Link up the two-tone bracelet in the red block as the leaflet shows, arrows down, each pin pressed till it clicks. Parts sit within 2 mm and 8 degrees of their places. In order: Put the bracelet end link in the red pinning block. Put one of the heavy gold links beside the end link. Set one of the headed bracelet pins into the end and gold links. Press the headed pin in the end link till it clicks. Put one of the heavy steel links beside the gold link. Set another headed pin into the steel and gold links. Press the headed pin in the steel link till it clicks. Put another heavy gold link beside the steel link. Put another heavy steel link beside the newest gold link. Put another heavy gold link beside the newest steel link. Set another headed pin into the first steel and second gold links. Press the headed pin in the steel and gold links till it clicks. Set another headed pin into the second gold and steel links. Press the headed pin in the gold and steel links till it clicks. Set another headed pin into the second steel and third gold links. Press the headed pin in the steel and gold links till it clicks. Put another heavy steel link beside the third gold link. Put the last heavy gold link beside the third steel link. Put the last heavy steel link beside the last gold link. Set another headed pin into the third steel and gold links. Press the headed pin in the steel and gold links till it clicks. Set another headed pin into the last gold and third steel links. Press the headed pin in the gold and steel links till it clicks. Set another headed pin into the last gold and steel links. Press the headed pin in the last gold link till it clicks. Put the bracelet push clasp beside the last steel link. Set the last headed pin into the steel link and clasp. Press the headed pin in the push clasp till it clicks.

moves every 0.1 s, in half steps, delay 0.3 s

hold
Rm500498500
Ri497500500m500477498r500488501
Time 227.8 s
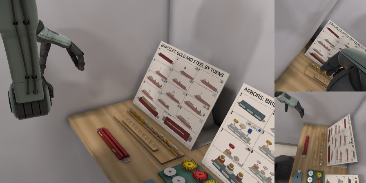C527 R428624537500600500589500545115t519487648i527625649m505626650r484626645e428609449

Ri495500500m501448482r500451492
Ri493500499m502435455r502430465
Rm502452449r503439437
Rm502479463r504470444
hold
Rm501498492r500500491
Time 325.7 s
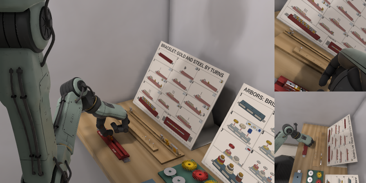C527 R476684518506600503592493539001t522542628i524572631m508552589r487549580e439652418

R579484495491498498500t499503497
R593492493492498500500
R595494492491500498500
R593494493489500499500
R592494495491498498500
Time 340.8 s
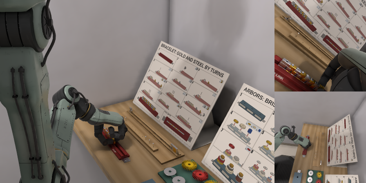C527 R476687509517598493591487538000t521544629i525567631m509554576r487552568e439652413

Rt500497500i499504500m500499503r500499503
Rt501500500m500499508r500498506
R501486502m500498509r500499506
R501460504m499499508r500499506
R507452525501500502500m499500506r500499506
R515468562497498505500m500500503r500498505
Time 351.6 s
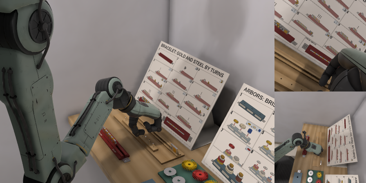C527 R505681512506600503591493540003t522541628i524572631m508552590r487548579e440652420

hold
hold
Rt500503500i500496500
Rt500505500i500495500
Ri501495500
Rt500504500i501495500
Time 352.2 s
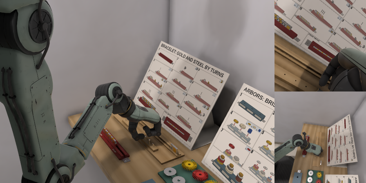C527 R505684512507600503591493540003t522541628i524572631m508552590r487548579e440652419

Rt500503500i501495500
Rt500503500i500496500
R500490500t500503500i500497500
R500470500t500500499i500498499
R482458501t501502498i501497498m500500497r500501498
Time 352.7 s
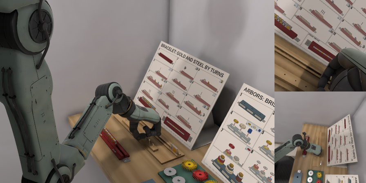C527 R505684512507600503591493540000t522547629i525565631m508552590r487548579e440652419

R451462501m500500496r500500497
R425472500t501504498i501496498r500500496
R413480501498502501500m500500496r500500497
R411486502r500501497
R418490502501502502500m500500497
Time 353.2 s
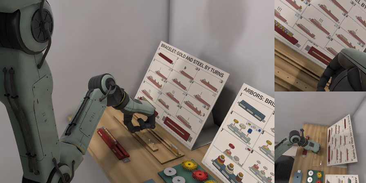C527 R498676512507600503591492540000t522547628i526563631m508552587r487549577e440652419

R432494500
R448500500
R467504501
R486504502499500502500
hold
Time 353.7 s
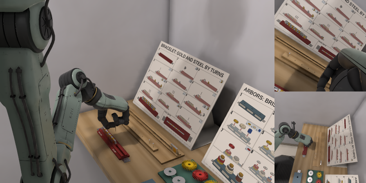C527 R477673513508600503592492539000t522547628i526563631m508552583r487549574e439652416

hold
hold
R501510498502500499500
R501518498506500498500
R502520499
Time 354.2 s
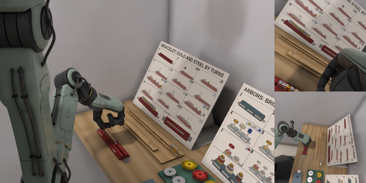C527 R474673513507600503592493539000t522547628i526563631m508552582r487549574e439652416

R500516500
R500512500
R500508500
R500506500
R500504500502500499500
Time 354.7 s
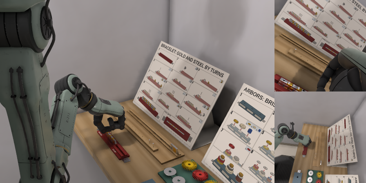C527 R474677513507600505592491539000t522547628i526563631m508552582r487549574e439652413

R500502500
hold
hold
R500502500
R500504500
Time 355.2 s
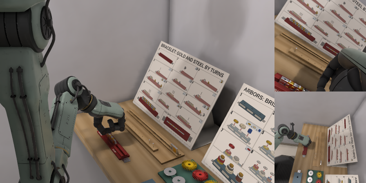C527 R474679513507600506592491539000t522547628i526563631m508552582r487549574e439652412

R499508498
R499508498
R500508500
R500510500
hold
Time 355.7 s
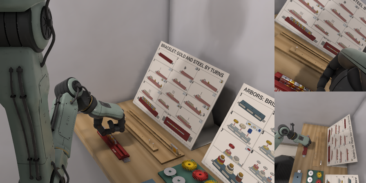C527 R474680513507600506592491539000t522547628i526563631m508552582r487549574e439652412

hold
R500504500
hold
Rt500503499i500498499
Rt500501500i500499500
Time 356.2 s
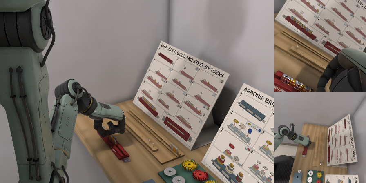C527 R474681513507600506592491539000t522547628i526563630m508552582r487549574e439652411

Rt500499500i500501500
hold
Rt500498500i500502500
Rt500498500
Rt500496500i500503500
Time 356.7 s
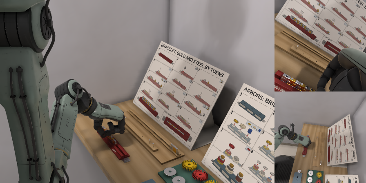C527 R474681513507600506592491539000t522547628i525563631m508552582r487549574e439652411

Rt500494500i499507500m500500502r500500502
Rt500496500i499507500m500500505r500499504
Rm500500506r500499505
Ri499502500
Rr500500502
R502498499m499500501
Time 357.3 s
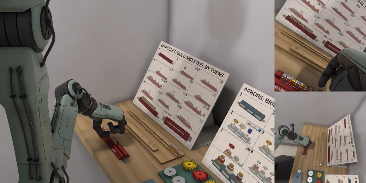C527 R474681513507600506592491539002t522540628i525570631m508552584r487549576e439652411

R502492501496500501500r500500501
R503488503492500502500
R508490508m500500501
R516494512
R515502508
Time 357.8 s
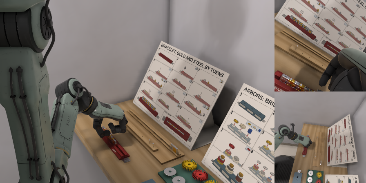C527 R474680513507600504592492539003t522540628i524572631m508552589r487548579e439652412

R510506506
R503510503
R500512500
R499514498
R500514500t500500501
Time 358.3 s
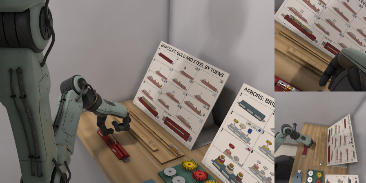C527 R477680515506600503592493539003t522540628i524572631m508552590r487548580e439652416

R500516500t500499502
R500518500t500498503
R500520500
Rt500496504
R500510500t500496504
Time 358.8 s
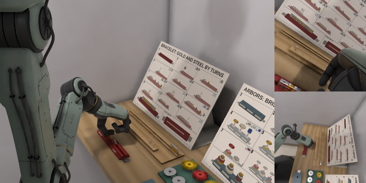C527 R477682515506600503592493539000t522543626i524572631m508552590r487548580e439652415

Rt500495504
hold
Rt500495504
Rt500494505
hold
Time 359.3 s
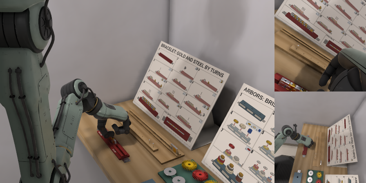C527 R477684515506600503592493539001t522542627i524572631m508552590r487548580e439652415

R503502497
R509484495t501494504
R525470493
R554468487t500500499
R579478478500498500500t500503497
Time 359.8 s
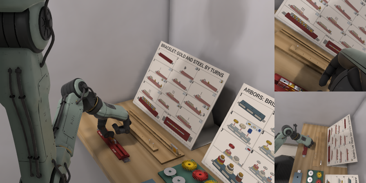C527 R478683515506600503592493539004t523540630i524572631m508552590r487548580e439652415

R587484476t500504497
R585486476
R581486479
R569494481499498498500
R546506487
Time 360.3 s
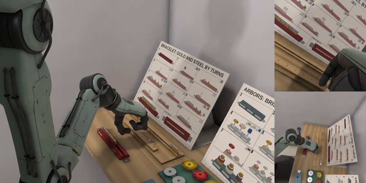C527 R495676510505600503591494540004t523539629i524572631m508552590r487548580e439652416

R525514493
R510510497
hold
hold
R498516501
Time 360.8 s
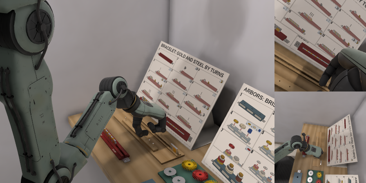C527 R509677506506600502591494541003t523540629i524572631m508552590r487548580e440652418

R496532501
R496536501
R498528501
R500514500
R500504500
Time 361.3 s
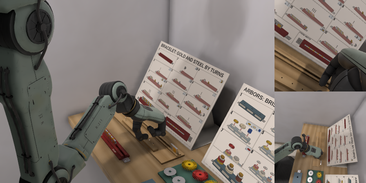C527 R508681506506600502591493541003t523540629i524572631m508552590r487548580e439652417

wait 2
R500498500
hold
R501498502
hold
R500500500
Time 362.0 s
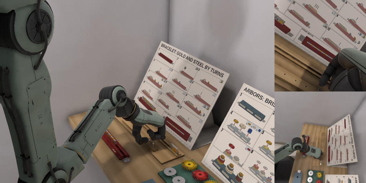C527 R508684506506600502591493541003t523540629i524572631m508552590r487548580e438652416

hold
Ri500498500
Rt500504500i501495500
hold
Rt500504500i501495500
Rt499504500i500495500
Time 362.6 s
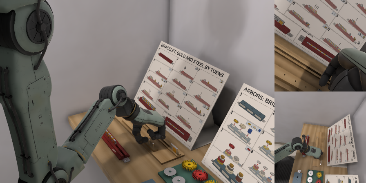C527 R508684506506600503591493541003t523540629i524572631m508552590r487548580e439652416

Ri500495500
R500496500t500504500
R500478500t500504500
R494460500t500502499i500498499
R464458504t501503497i501495497m500500497r500500498
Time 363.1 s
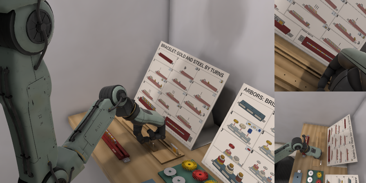C527 R508684506506600502591493541000t522546629i525564631m508552590r487548580e439652416

R429468507500502500500m500500496r500500496
R411480508t501504498
R407486509i501496498m500500496r500500497
R413490510501502502500r500501497
R419492508
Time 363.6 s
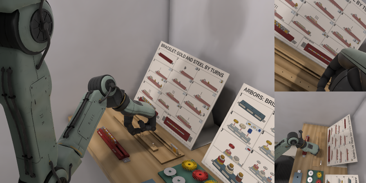C527 R498675508507600503591493540000t522547629i525563631m508552587r487548577e439652416

R435498506
R455502504
R478504502
hold
hold
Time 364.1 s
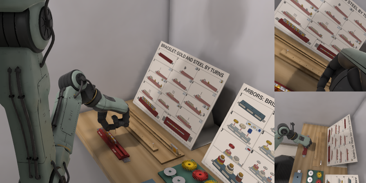C527 R477673510507600503592492539000t522547629i525563631m508552583r487549574e439652413

hold
R500508500
R502518499504500501500
R501520498
R499516498
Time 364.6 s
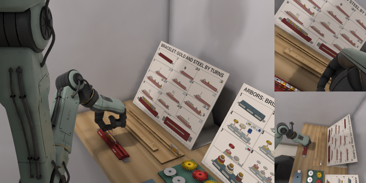C527 R475673510506600503592493539000t522547629i525563631m508552583r487549573e439652413

R500512500
R500508500
R500506500
R500504500
R500502500
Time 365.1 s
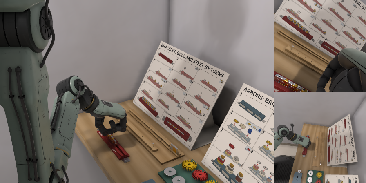C527 R475678510506600505592493539000t522547629i525563631m508552583r487549573e438652410

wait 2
R500502500
R500506500
R500508500
R502508499
R502510499
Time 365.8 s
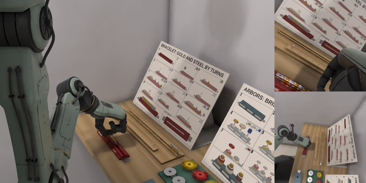C527 R475679510506600505592493539000t522547629i525563631m508552583r487549573e438651410

R499510498
hold
R500506500
hold
hold
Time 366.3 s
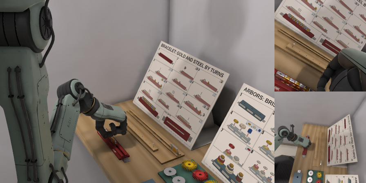C527 R475681510506600505592493539000t522547629i525563631m508552583r487549573e438651409

Rt500503499m500500499
Rt500501500i500499500
Rt500499500i500501500m500500501
Rm500500501
Rt500498500i500502500
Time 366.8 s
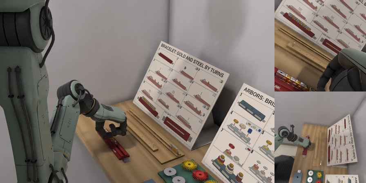C527 R475681510506600505592493539000t522547629i525563631m508552583r487549573e438651409

hold
Rt500496500i499503500
Rt500494500i499508500m500500503r500499503
Rt500495500i499507500r500499504
Rt500498500r500499505
Rm500500503
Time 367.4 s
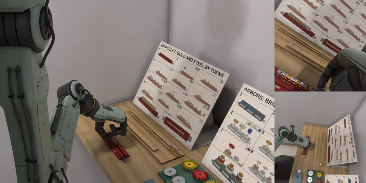C527 R475682510506600505592493539000t522545629i525565631m508552584r487549573e438651409

Rr500500502
R500498500
R501492502498500499500m500500501
R503486503496500499500
R510490507
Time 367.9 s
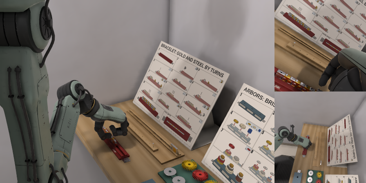C527 R475682510506600505592493539003t522541629i524572631m508552588r487548579e438651409

R518496512
R515502510
R508506506
R502510501
R500514500
